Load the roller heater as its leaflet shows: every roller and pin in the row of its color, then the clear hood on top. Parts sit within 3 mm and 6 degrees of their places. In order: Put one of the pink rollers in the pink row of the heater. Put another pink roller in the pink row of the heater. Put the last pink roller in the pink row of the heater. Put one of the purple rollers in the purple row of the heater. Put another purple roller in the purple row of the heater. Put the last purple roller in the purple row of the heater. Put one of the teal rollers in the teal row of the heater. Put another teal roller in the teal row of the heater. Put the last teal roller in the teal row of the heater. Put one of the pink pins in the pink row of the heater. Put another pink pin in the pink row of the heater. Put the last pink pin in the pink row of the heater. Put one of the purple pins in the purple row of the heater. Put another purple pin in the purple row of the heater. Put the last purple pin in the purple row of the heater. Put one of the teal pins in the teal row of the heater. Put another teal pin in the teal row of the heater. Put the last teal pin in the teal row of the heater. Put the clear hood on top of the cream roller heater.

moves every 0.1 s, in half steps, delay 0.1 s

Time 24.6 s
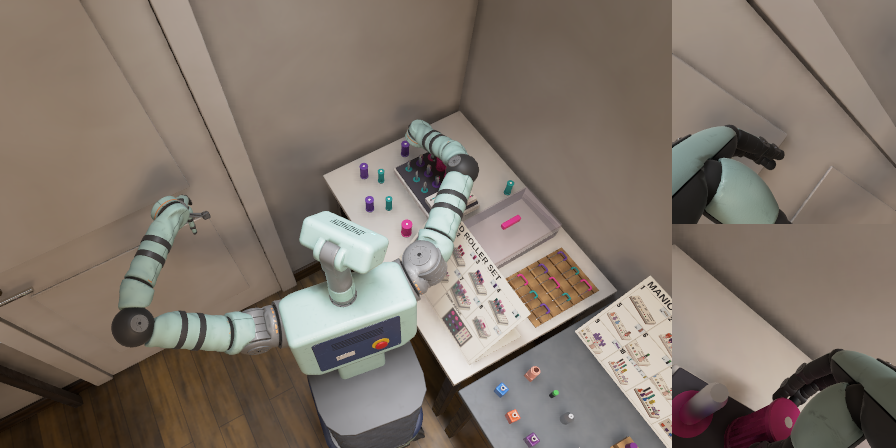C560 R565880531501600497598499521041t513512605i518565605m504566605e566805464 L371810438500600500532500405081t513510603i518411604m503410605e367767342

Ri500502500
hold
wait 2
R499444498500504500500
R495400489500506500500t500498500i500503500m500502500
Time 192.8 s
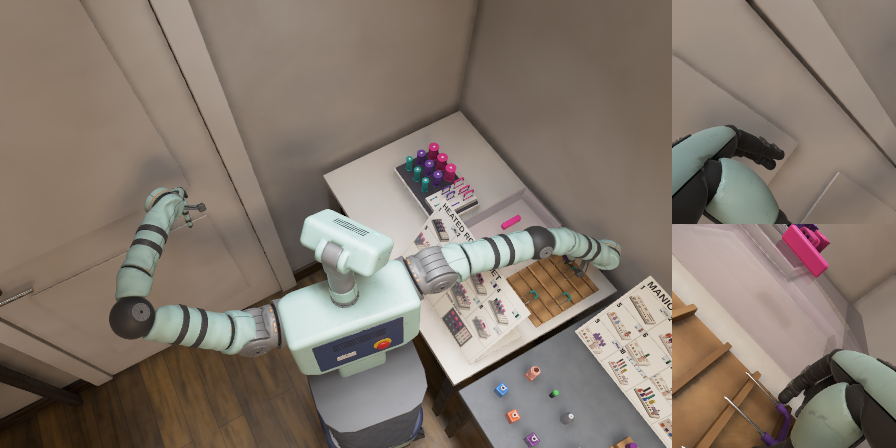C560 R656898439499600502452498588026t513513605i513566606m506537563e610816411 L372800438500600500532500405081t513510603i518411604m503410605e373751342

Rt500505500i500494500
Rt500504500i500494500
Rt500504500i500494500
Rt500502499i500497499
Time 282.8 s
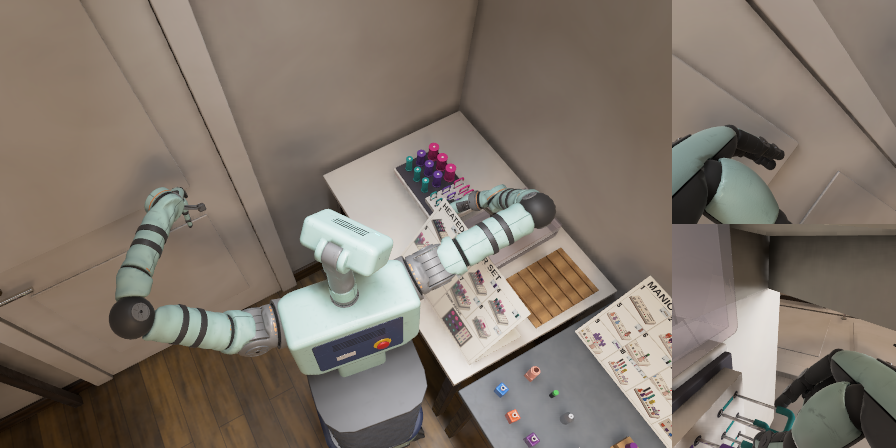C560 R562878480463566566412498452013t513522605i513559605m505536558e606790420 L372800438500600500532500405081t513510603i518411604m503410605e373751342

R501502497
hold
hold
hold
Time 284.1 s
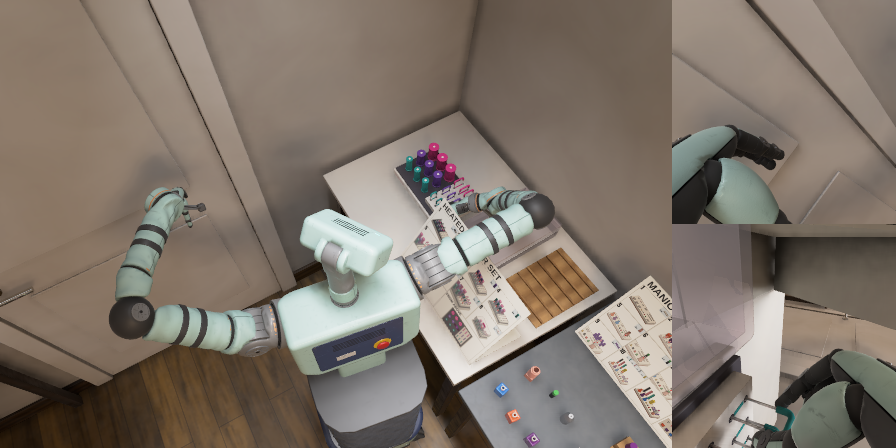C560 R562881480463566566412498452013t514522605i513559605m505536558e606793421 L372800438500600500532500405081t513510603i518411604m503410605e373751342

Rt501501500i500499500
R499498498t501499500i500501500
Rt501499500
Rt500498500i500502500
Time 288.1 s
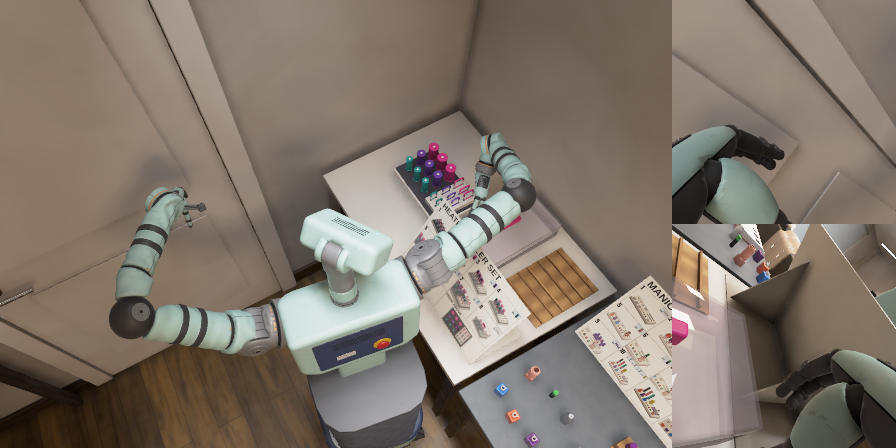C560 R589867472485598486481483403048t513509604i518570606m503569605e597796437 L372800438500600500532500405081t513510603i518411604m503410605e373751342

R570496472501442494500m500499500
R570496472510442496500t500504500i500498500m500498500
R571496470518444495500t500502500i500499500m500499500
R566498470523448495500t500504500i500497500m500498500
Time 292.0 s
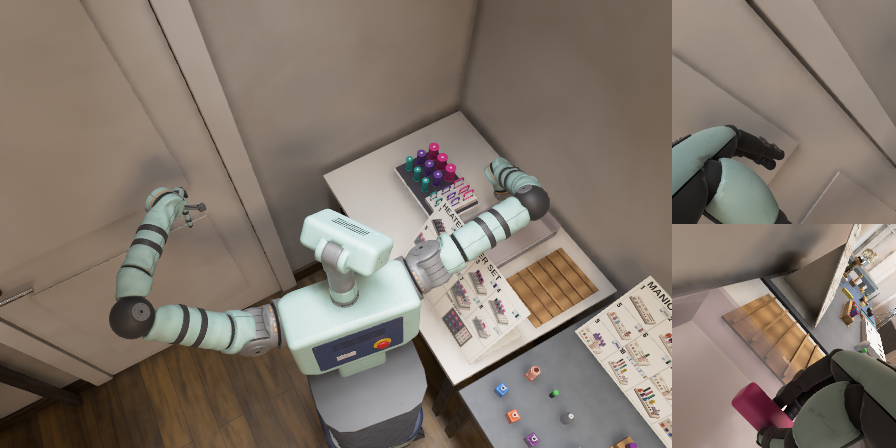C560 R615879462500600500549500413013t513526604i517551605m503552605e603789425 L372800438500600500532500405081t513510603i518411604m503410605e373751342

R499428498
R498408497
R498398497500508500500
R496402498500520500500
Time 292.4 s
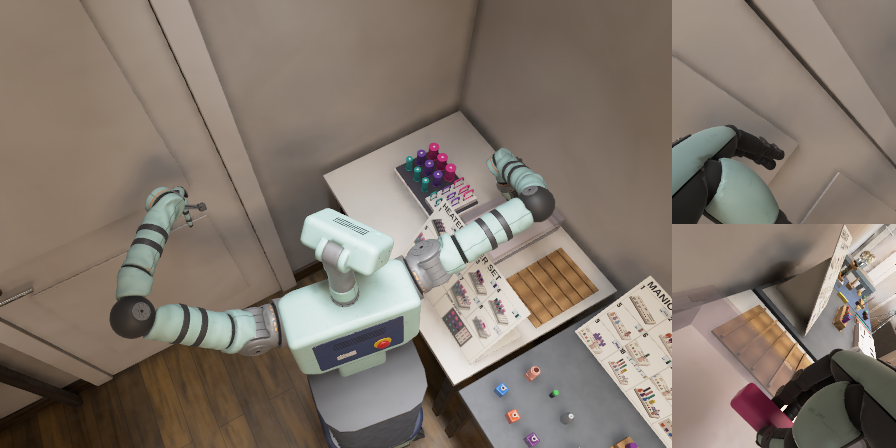C560 R615863463500600500549500413013t513526604i518551606m503552605e604782419 L372800438500600500532500405081t513510603i518411604m503410605e373751342

R487422506500538500500
R476444518500554500500
R467462523498560501500
R461472525498558501500
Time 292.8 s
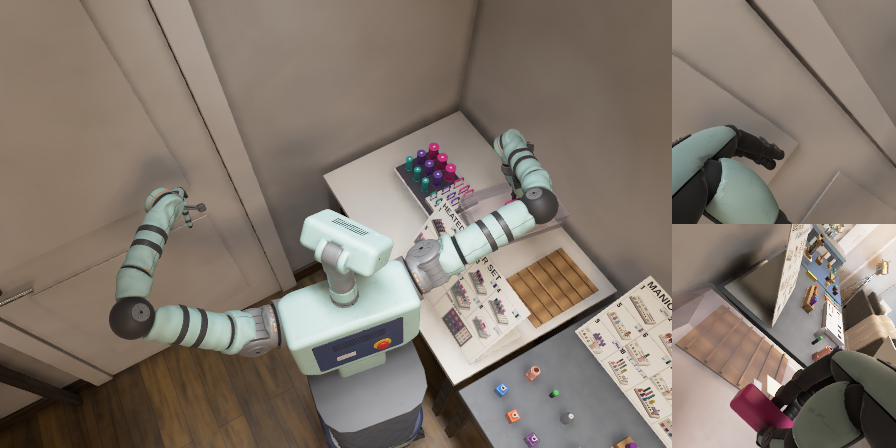C560 R611848465500600500519500402013t513526604i518551606m503552605e603782420 L372800438500600500532500405081t513510603i518411604m503410605e373751342

R458482527500556500500
R454488529500554500500
R451492531500550500500
R450496534500546500500
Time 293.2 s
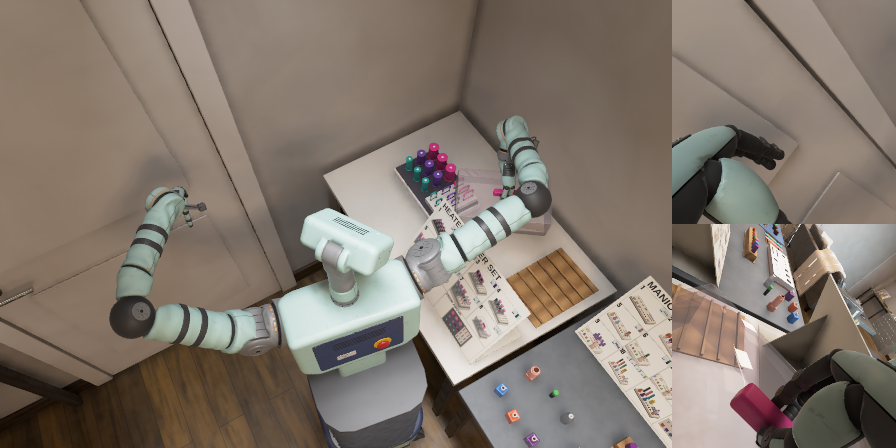C560 R602846472500600499477499403013t513526604i518551606m503552605e601786427 L372800438500600500532500405081t513510603i518411604m503410605e373751342

R448496538502544499500t501519494m501494498e486510530
R446494539503542501500e487508527
R446494541503538501500
R447496540500536500500
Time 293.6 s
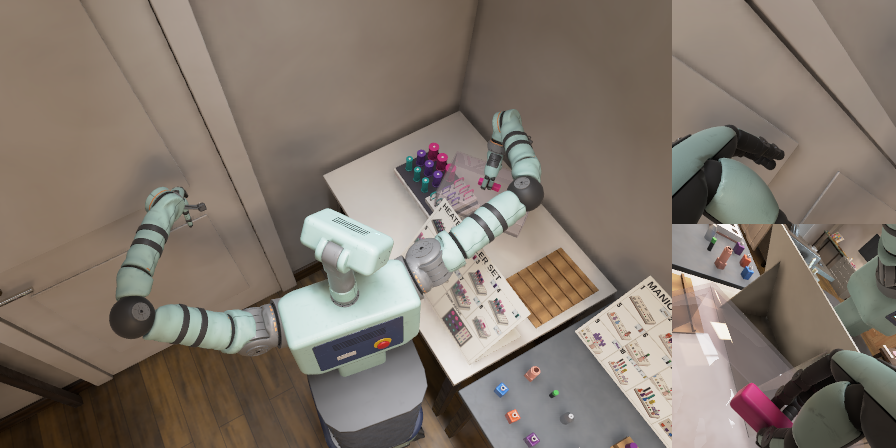C560 R591846481500600500446500416013t513526604i518551606m503552605e598789433 L372800438500600500532500405081t513510603i518411604m503410605e373751342

R446494541500534500500
R447494543503532501500
R450494544503528501500
R450494544503526501500
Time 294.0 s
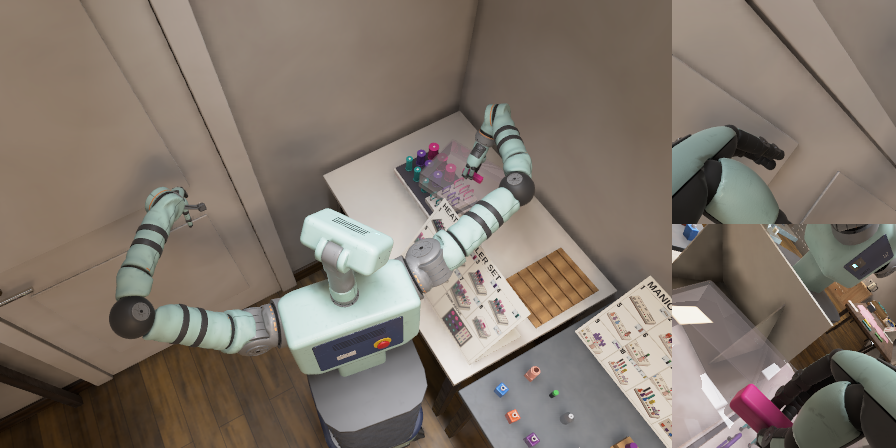C560 R580846491500600499427499432013t512526605i518551605m504552605e595793439 L372800438500600500532500405081t513510603i518411604m503410605e373751342

R451494543503524501500
R455494541502520499500
R457494541502518499500
R460496537503516501500
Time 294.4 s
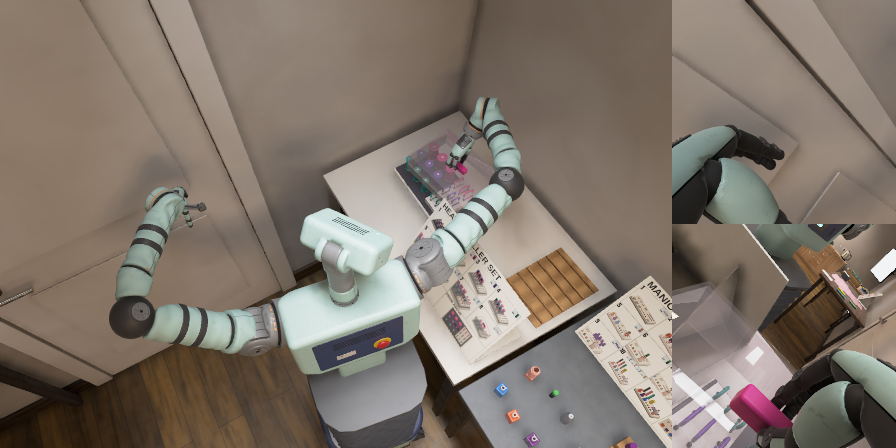C560 R569846501500600499416500445013t512526605i518551605m504552605e589796446 L372800438500600500532500405081t513510603i518411604m503410605e373751342

R462500533503512501500
R465504531502510499500
R470512528
R476516522
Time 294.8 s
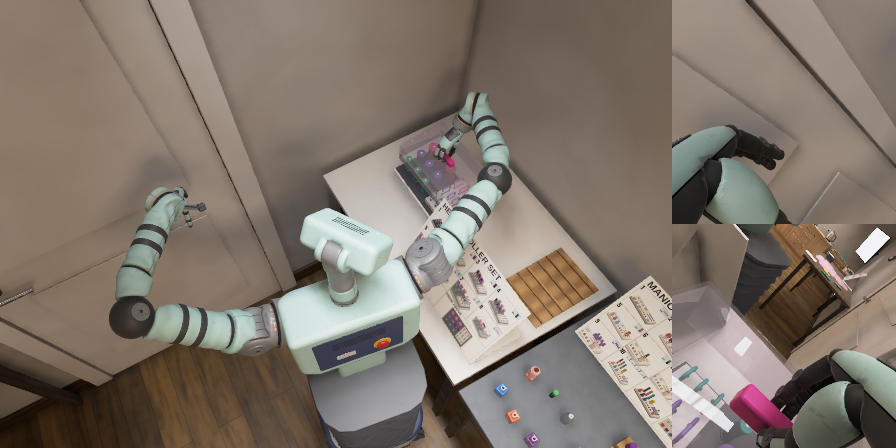C560 R562848509500600499412499453013t512526605i518551605m504552605e582800452 L372800438500600500532500405081t513510603i518411604m503410605e373751341

R486508511
hold
hold
hold
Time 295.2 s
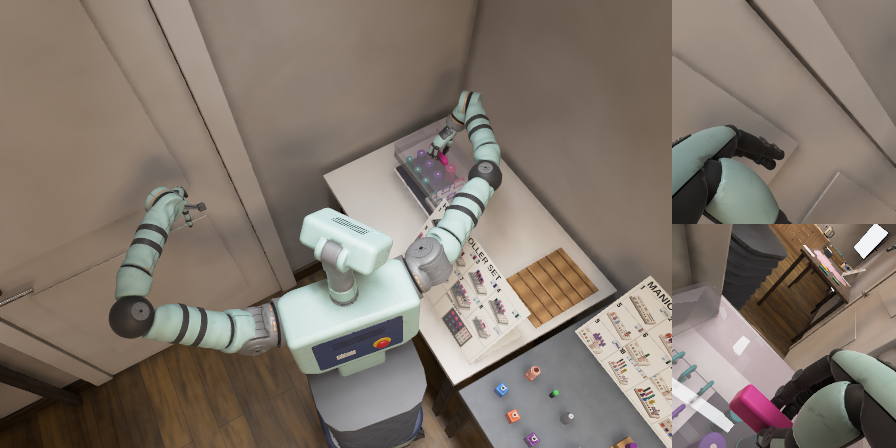C560 R559850512500600499412500453013t512526605i518551605m504552605e580801454 L372800438500600500532500405081t513510603i518411604m503410605e373751341

hold
R498506497502506499500
R495520496502508499500
R495538496500506500500
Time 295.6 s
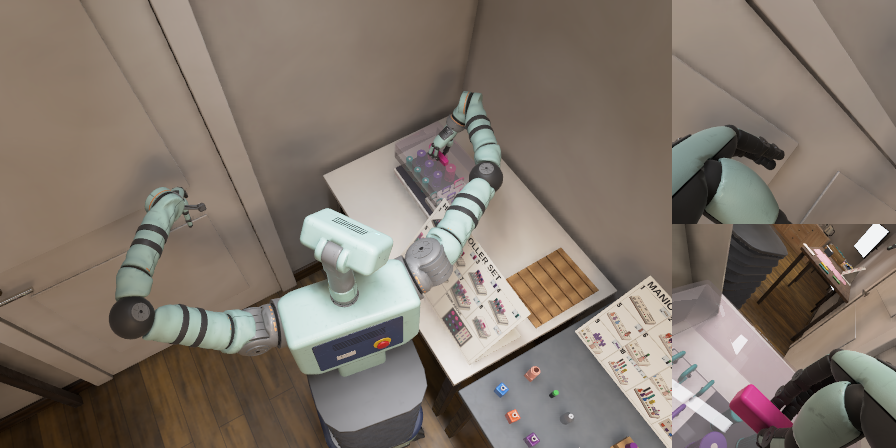C560 R559852512501600500410501456013t512526605i518551605m504552606e581802453 L372800438500600500532500405081t513510603i518411604m503410605e373751341

R498550497
R500548496
R498538497
R500520496
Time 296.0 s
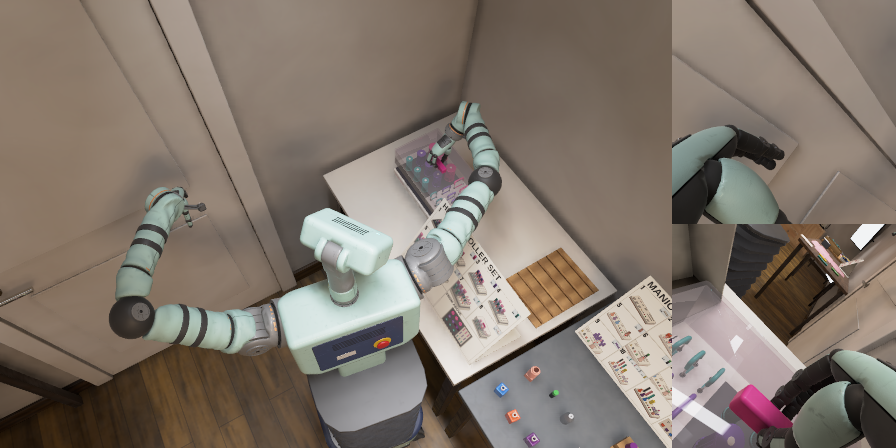C560 R559864512500600499410500457013t512526605i518551605m504552606e580808453 L372800438500600500532500405081t513510603i518411604m503410605e373751341

Rt503519493
hold
hold
hold
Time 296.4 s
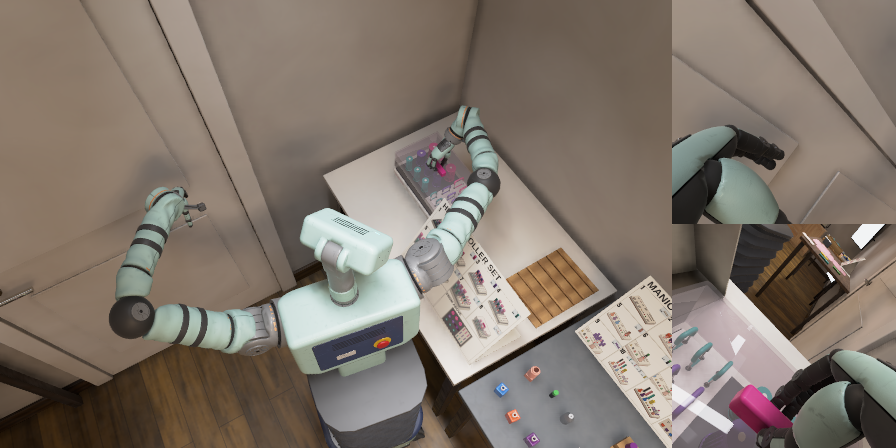C560 R559866512500600500410500457013t512526605i518551605m504552606e580809453 L372800438500600500532500405081t513510603i518411604m503410605e373751341

hold
hold
R498492497
hold
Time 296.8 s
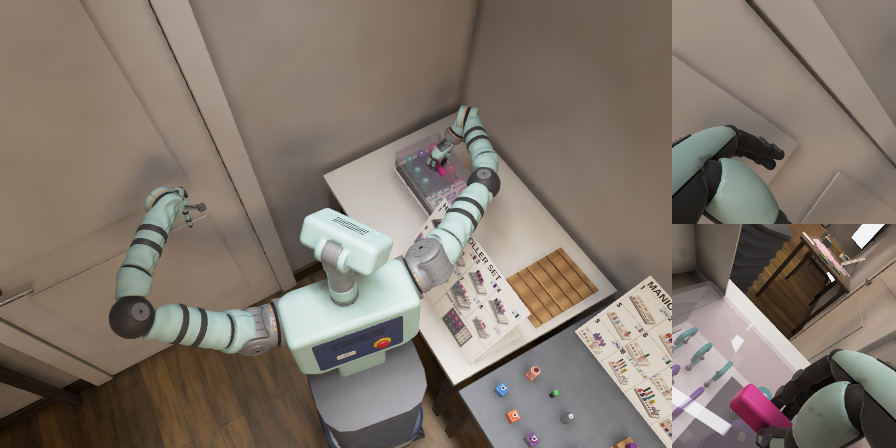C560 R559866512500600500410500457013t513526605i518551605m504552605e580809453 L372800438500600500532500405081t513510603i518411604m503410605e373751341

hold
hold
R498500497
R497506495500498500500
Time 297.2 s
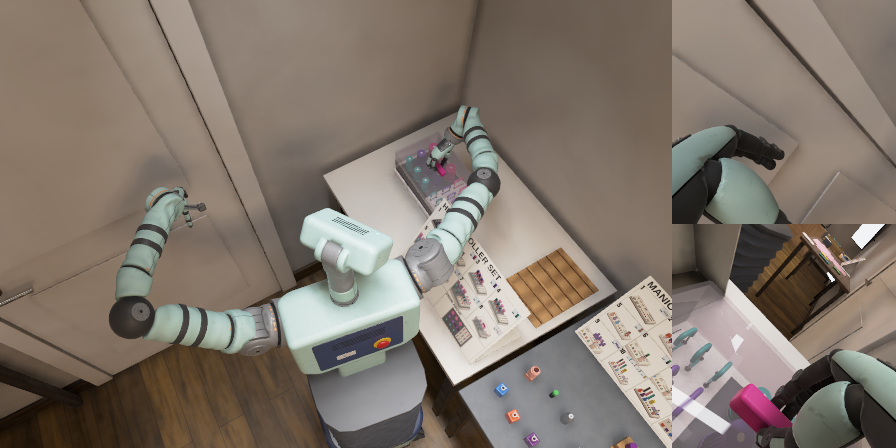C560 R559866512500600500410500457013t513526605i518551606m504552605e580809453 L372800438500600500532500405081t513510603i518411604m503410605e373751341

R498508497
R498508497
R498506497
R498506497
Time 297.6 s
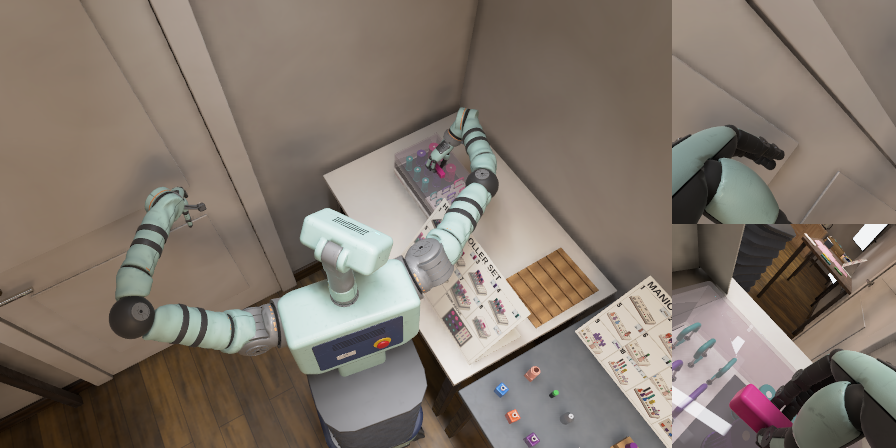C560 R559869512500600499410500456013t513526605i518551606m504552605e579810454 L372800438500600500532500405081t513510603i518411604m503410605e373751341

R500506496
R500504496
R498500497
hold
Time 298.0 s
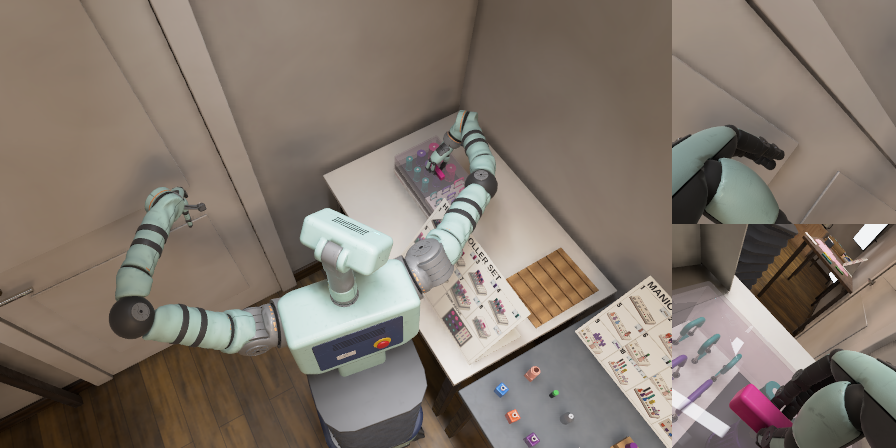C560 R559871512500600500410500456013t513526605i518551605m504552605e579812454 L372800438500600500532500405081t513510603i518411604m503410605e373751341

hold
R498494497
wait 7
R498496497t502514495i499491497m500496498
Rt501504499i500497499m500499499
Rt500499500i500501500m500501500
Rt500499500i500502500m500502500
Rt500499500i500502500m500502500
Rt500499500i500503500m500503500
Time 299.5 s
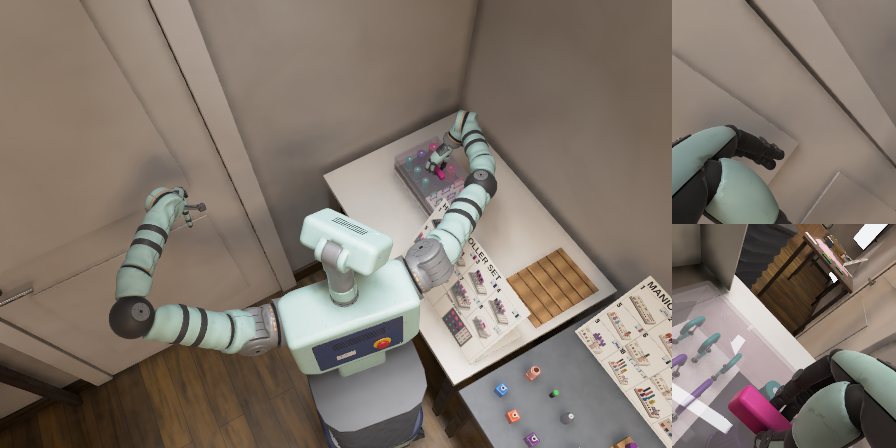C560 R558871512500600500410500456017t512523605i518552605m504553605e579812454 L372800438500600500532500405081t513510603i518411604m503410605e373751341

Rt500495499i500507500m500506500
Rt500489499i500512500m500511500
Rt500489499i500512500m500511500
Rt500493500
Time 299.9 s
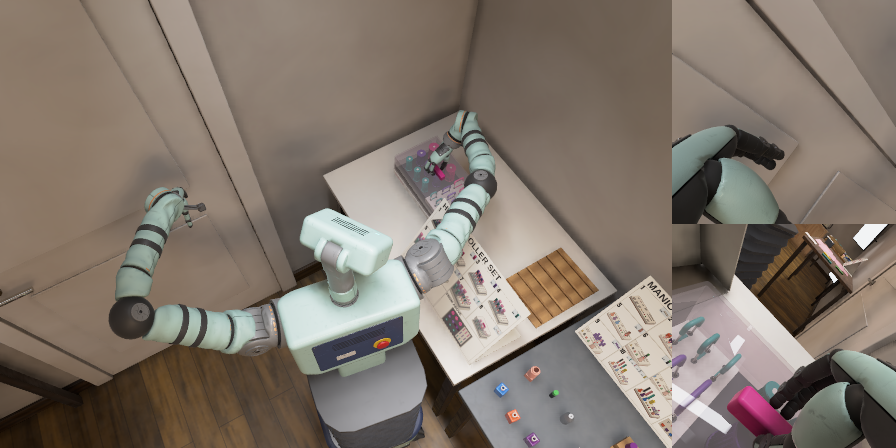C560 R558871511500600500410500456033t512516604i518561606m503561605e579812454 L372800438500600500532500405081t513510603i518411604m503410605e373751341

Rt500498500
hold
R501494497
R501482497
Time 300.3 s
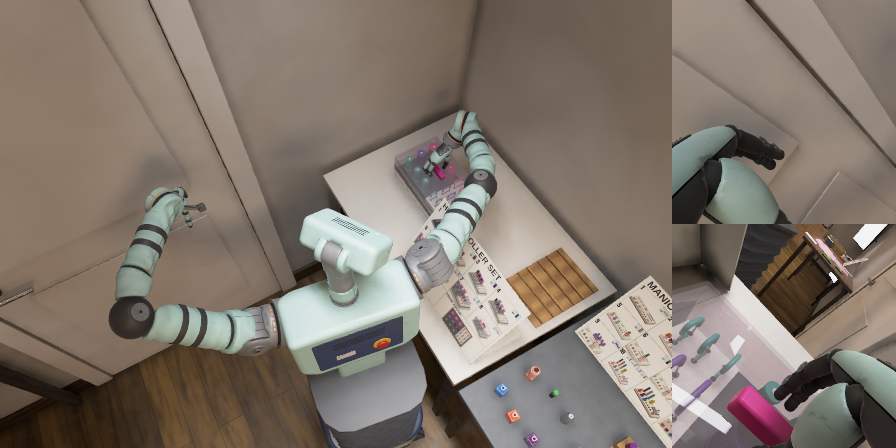C560 R558871512500600500410500456042t512512604i518567605m503566605e579811454 L372800438500600500532500405081t513510603i518411604m503410605e373751342

R499466498
R498448497
R500432496
R500418496
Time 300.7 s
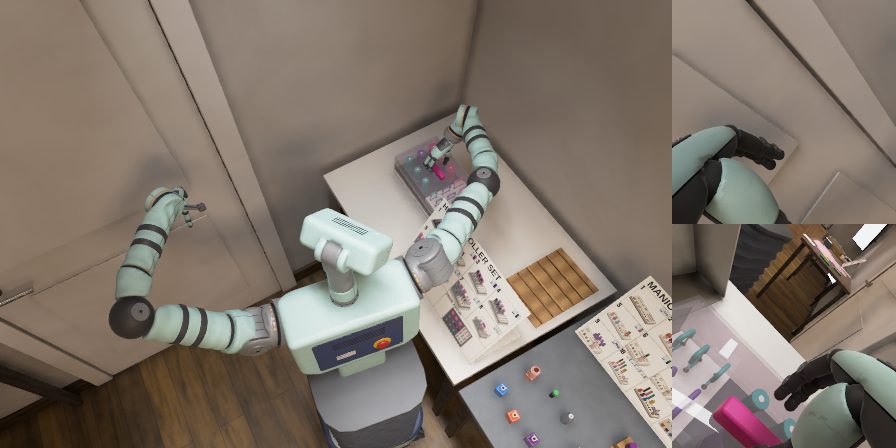C560 R559861512500600500410500456042t512512604i518567605m503566605e581806453 L372800438500600500532500405081t513510603i518411604m503410605e373751341

R499412498
R499418498
R498432497
R500460496
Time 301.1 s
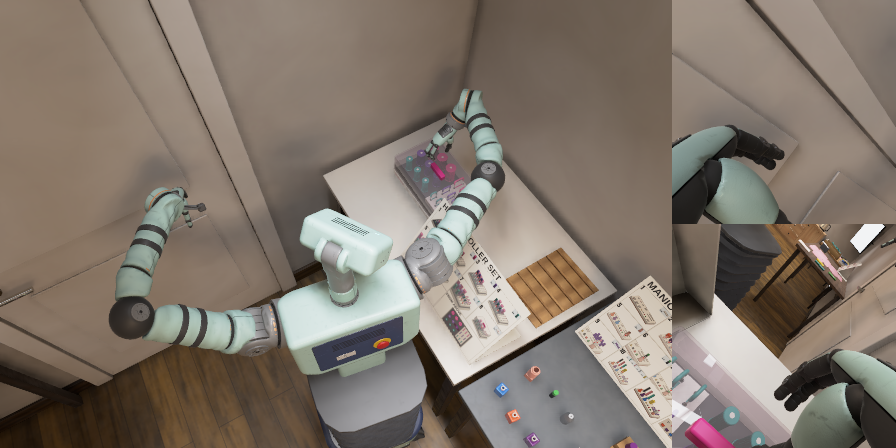C560 R558844512500600500410500456042t512512604i518567605m503566605e582798453 L372800438500600500532500405081t513510603i518411604m503410605e373751342

hold
hold
R499498498
hold
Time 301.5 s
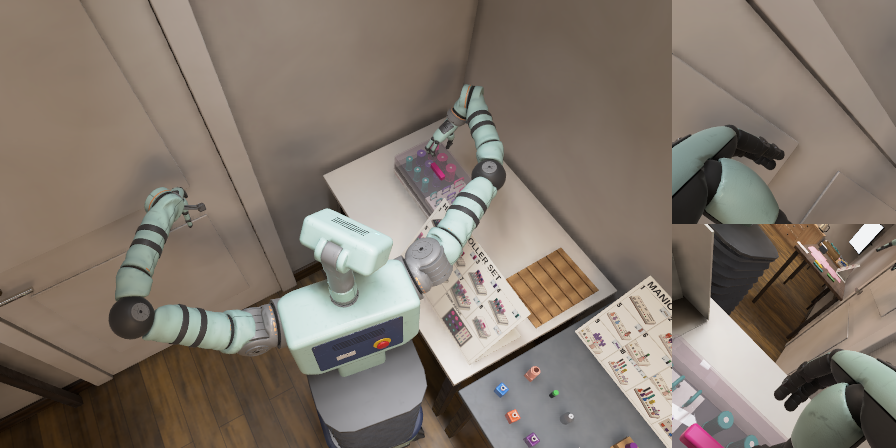C560 R559843512500600500410500456042t512512604i518567605m503566605e581797453 L372800438500600500532500405081t513510603i518411604m503410605e373751342

hold
hold
hold
hold
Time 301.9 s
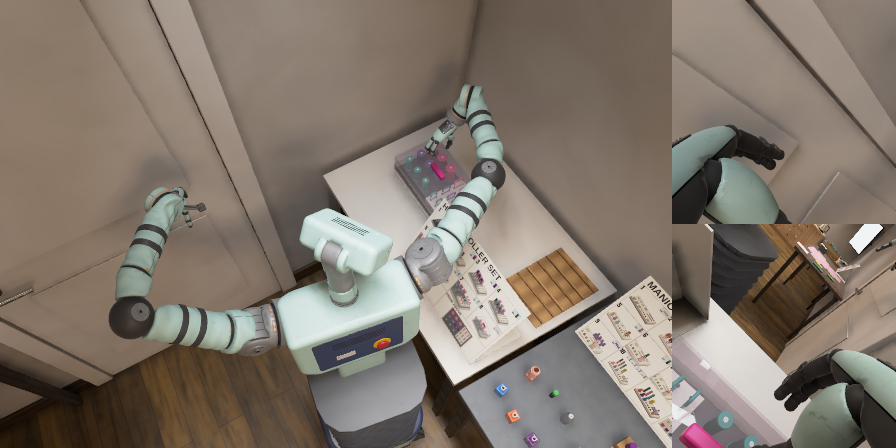C560 R558843512500600500410500456042t512512604i518567605m503566605e581797453 L372800438500600500532500405081t513510603i518411604m503410605e373751341

hold
hold
hold
hold
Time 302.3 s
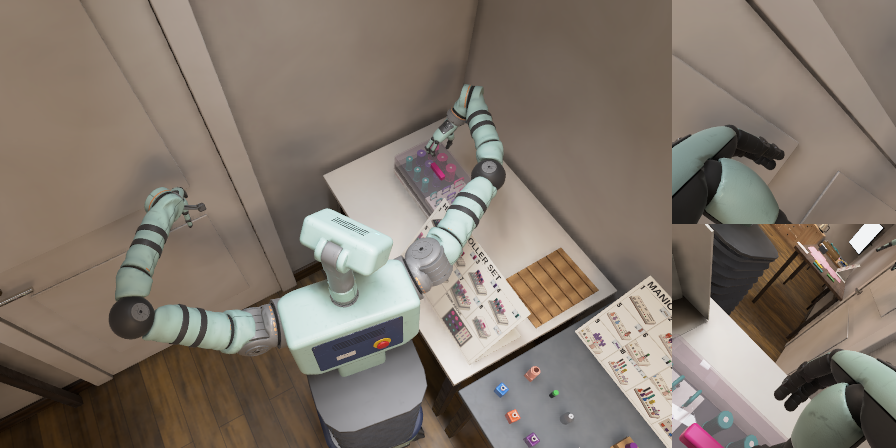C560 R559843512500600500410500456042t512512604i518567605m503566605e581797453 L372800438500600500532500405081t513510603i518411604m503410605e373751342

done
